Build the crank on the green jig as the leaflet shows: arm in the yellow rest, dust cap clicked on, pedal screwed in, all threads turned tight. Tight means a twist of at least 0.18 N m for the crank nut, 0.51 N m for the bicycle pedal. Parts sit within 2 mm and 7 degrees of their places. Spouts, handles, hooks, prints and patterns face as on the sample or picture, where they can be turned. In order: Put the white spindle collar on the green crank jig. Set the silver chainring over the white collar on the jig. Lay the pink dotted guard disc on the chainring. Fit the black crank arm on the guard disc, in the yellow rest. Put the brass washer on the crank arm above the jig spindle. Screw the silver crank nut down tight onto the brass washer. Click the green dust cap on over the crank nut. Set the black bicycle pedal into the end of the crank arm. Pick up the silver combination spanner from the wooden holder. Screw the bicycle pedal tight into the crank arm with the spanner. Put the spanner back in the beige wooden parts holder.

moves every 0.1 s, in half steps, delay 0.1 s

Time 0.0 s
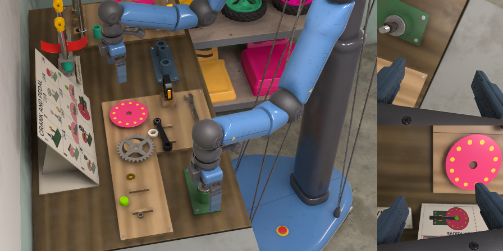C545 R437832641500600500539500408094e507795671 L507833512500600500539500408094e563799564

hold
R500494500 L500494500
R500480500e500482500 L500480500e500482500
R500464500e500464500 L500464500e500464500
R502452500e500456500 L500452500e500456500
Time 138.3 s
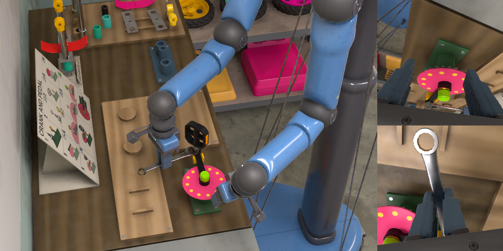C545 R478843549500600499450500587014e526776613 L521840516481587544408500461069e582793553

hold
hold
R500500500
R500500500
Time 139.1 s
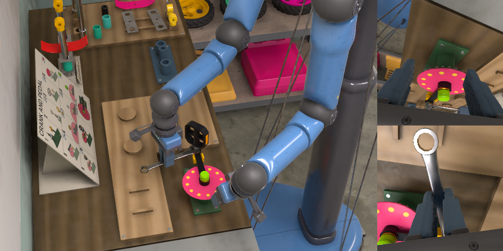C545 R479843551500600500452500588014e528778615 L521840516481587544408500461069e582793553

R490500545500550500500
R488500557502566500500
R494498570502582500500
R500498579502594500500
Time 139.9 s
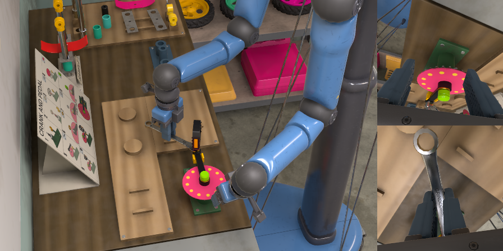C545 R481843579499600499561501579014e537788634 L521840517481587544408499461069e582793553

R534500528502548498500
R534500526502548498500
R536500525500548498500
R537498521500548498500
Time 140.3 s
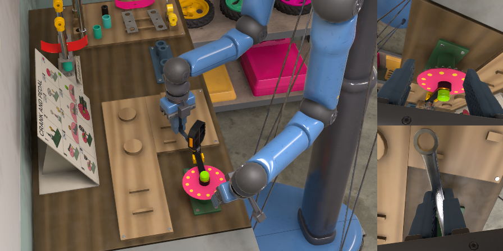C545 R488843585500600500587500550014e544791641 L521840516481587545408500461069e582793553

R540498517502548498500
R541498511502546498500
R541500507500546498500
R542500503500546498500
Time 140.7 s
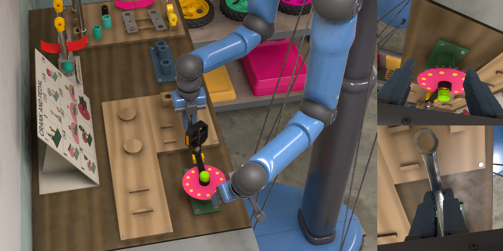C545 R496843589500600500599500514014e550792646 L521840517481587544408499461069e582793553

R542500501500548498500
R543500497500548498500
R542500493500548498500
R543500489500548498500
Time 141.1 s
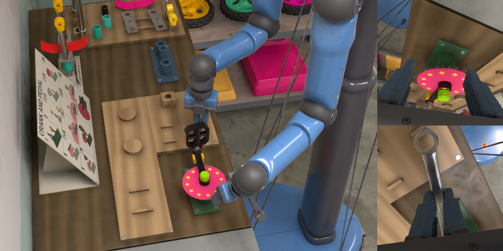C545 R506843589500600501597500476014e554793651 L521840516481587544408499461069e582793553

R539500485500546498500
R538498480498546498500
R536498478498548498500
R535498474498548500500
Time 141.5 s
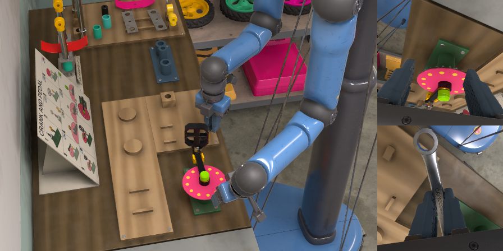C545 R514843585500600500582500442014e556793652 L521840517481587544408500461069e582793553

R532498471498546500500
R528498468498544498500
R521498473498536498500
R513500482498524500500
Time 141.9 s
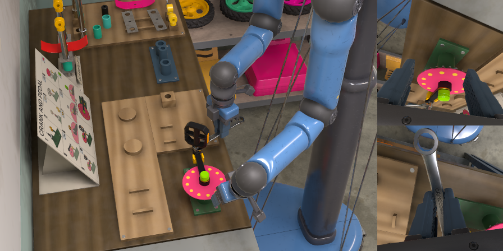C545 R520843579500600500556500417014e556793650 L521840517481587544408499461069e582793553

R513500498498510500500
R516498511
R519498518
R517498519500494500500
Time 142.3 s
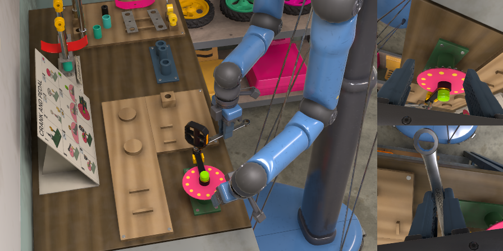C545 R523843580501600500549499413014e556793651 L521840516481587544408500461069e582793553

R503500527500482500500
R486500534500468500500
R460500544500444500500
R436500552500424500500
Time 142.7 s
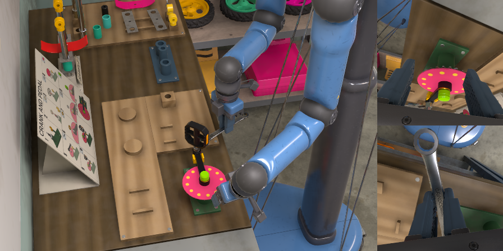C545 R522843586501600499565499424014e558793656 L521840516481587544408499461069e582793553

R421498545500416502500
R415498534502412502500
R409500518502408502500
R402500501500404502500
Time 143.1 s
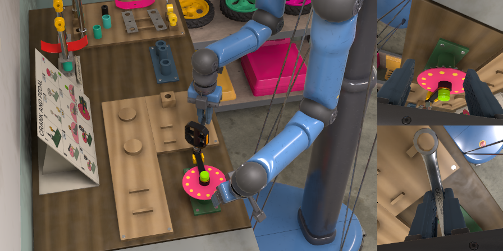C545 R505843595501600500598499478014e558793655 L521840517481587544408499461069e582793553

R395498483500400502500
R396498459500394502500
R401498438500388502500
R417498416500386502500
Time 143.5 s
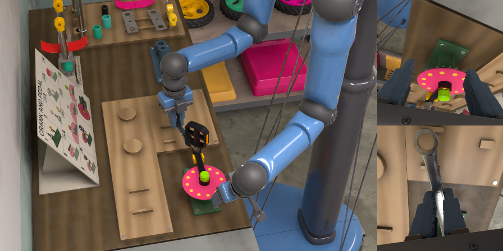C545 R483843589501600500584499553014e545791643 L521840517481587544408499461069e582793553

R437496399500386502500
R461496387498386502500
R484496383498388500500
R507496394498396500500
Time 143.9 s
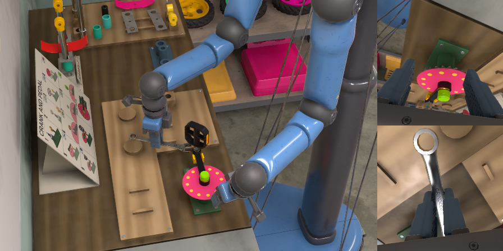C545 R471843567501600501514499599014e528783626 L521840516481588544408500461069e582793553

R522496410498412502500
R528498436498434502500
R523498459498456500500
R517500483500476500500
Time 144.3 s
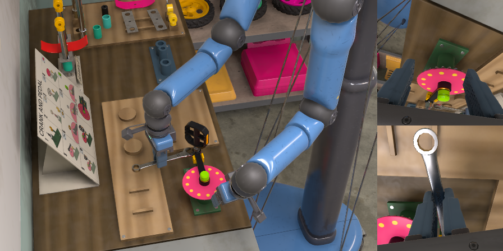C545 R475843550500600500456500590014e524775613 L521840516481587544408500461069e582793553

R512498500500492500500
R511498508
R508498510
R510500510
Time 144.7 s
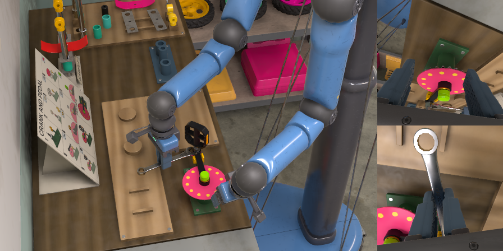C545 R477843549500600500451500587014e526775613 L521840516481587544408499461069e582793553

R512500512
R509498508
hold
hold
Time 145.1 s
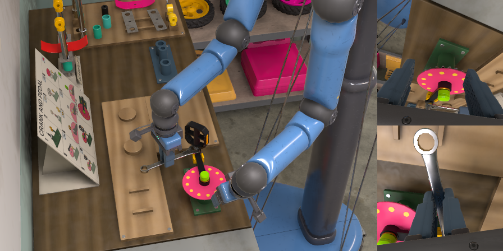C545 R479843551500600500451500587014e527777615 L521840516481587544408499461069e582793553

hold
hold
R500500502500502500500
R496500513500514500500
R493498525500528500500
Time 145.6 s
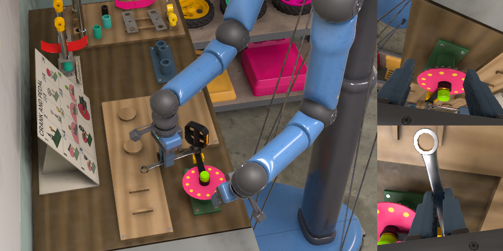C545 R479843552500600500452500588014e527778615 L521840516481587544408499461069e582793553

R494498535500538500500
R493498539500544500500
R493500541502548500500
R495500540502548500500
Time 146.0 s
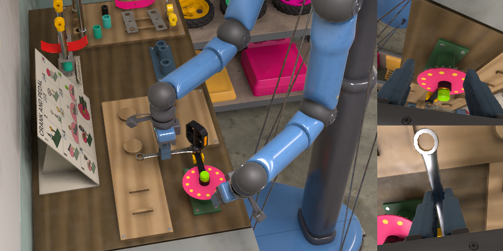C545 R477843559500600499481501598014e529780620 L521840517481587544408500461069e582793553

R497498540502546500500
R501498541502546500500
R505500540502546500500
R509500538502546500500
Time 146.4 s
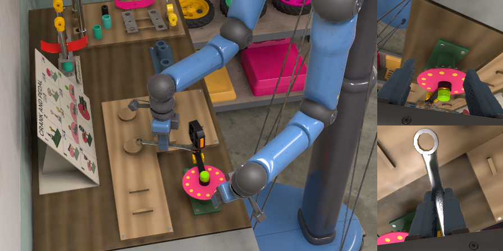C545 R477843568500600500518500598014e531784626 L521840516481587544408499461069e582793553

R513498539500548500500
R516498537500548500500
R518500536502546500500
R522500534502546498500
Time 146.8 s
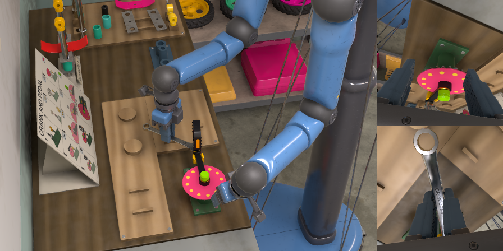C545 R480843577500600500552500585014e536787633 L521840517481587544408499461069e582793553

R525500531502546498500
R527498529502546500500
R532498528502548500500
R534500524502548498500
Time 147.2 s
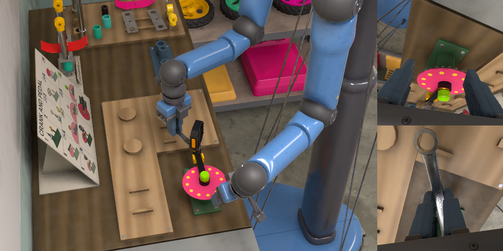C545 R485843583499600500579500562014e541790639 L521840516481587544408500461069e582793553

R537500521502550498500
R537500519502548498500
R528500511503538496500
R500500500502494498500
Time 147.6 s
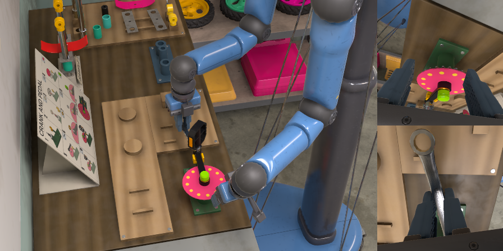C545 R490842586498600500594502535016e547792644 L521840516481587545408500461069e582793553

hold
R502496500500500500500
hold
hold
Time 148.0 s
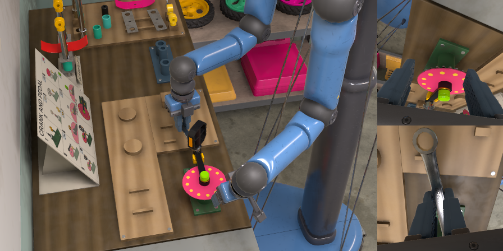C545 R490843586498600501591502541014e546791643 L522840517481587544408499461069e582793553

R500500502498500498500
R498498502498496498500
R495498503500496500500
R495498505500496500500
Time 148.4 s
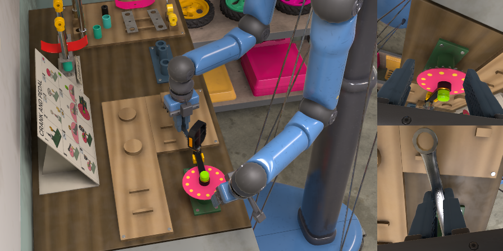C545 R489842586499600500590501543014e546791643 L521840516481587545408500461069e582793553

R490500510
R485500516
R483500517500496500500
R485498516
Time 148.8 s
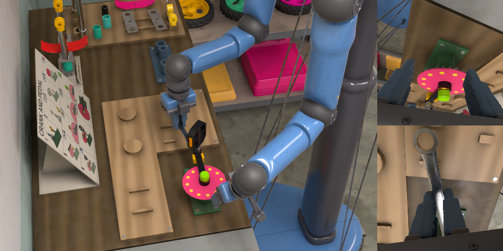C545 R487843589499600500590501544014e545791643 L521840516481587544408500461069e582793553

R492498509
hold
hold
hold
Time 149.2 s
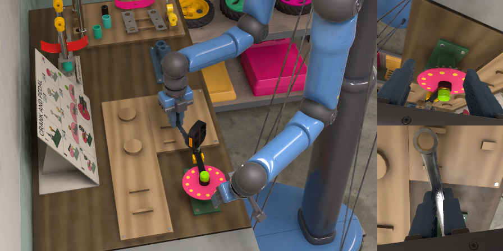C545 R485843590499600500589501545014e545791644 L521840517481587544408499461069e582793553

R480500523
R462502544498504498500
R472504546498528498500
R492506535500552500500
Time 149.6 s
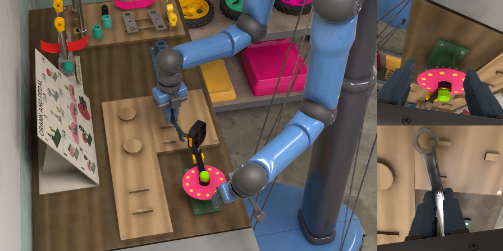C545 R480843596500600500591500542014e544791644 L521840516481587545408499461069e582793553

R508506526500564502500
R515506521500568500500
R517508519500572500500
R517510519500572500500
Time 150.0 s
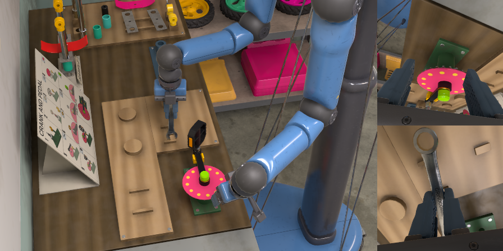C545 R482845602500600500600500493014e547792648 L521840517481587544408499461069e582793553

R515508519500570500500
R515508519500572500500
R515508519500572500500
R517510521500570500500
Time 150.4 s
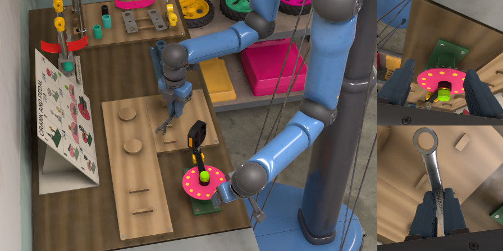C545 R485847606499600500582501442014e551793651 L521840517481587544408500461069e582793553

R517508519500572500500
R517508519500572500500
R517508519500572500500
R517508521500572500500
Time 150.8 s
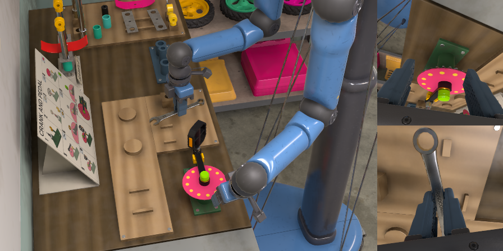C545 R489849611499600500540501408014e555793654 L521840516481587544408499461069e582793553

R515508519500570500500
R517510519500570500500
R517510519500572500500
R517508519500572500500
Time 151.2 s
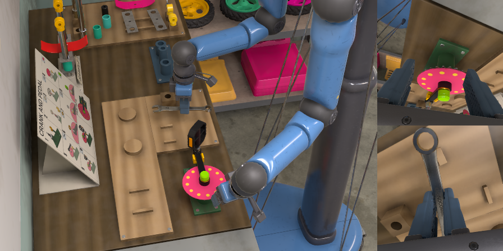C545 R492851615500600501486501401014e560793657 L521840517481587544408499461069e582793553

R517508519500572500500
R517508519500572500500
R519510522500572500500
R517512521500572500500
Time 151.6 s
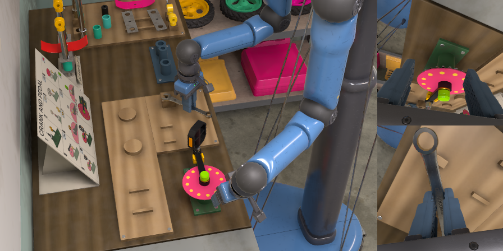C545 R496853619500600501437501423014e564793659 L521840516481587544408499461069e582793553

R515514519500570500500
R513514517500568500500
R512526514500556500500
R510536510502540500500
